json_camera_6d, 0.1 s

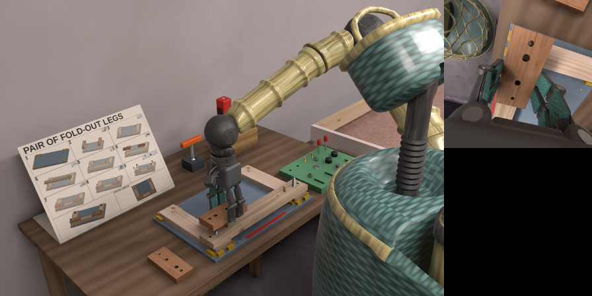R 12 164 1312, 6 89 46, -68 -30 67, 57. Camera 862, -5 -89 -46
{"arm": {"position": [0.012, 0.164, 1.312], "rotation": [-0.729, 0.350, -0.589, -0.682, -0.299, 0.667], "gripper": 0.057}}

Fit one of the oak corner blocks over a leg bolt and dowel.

{"arm": {"position": [0.009, 0.166, 1.310], "rotation": [-0.723, 0.346, -0.598, -0.690, -0.303, 0.658], "gripper": 0.040}}
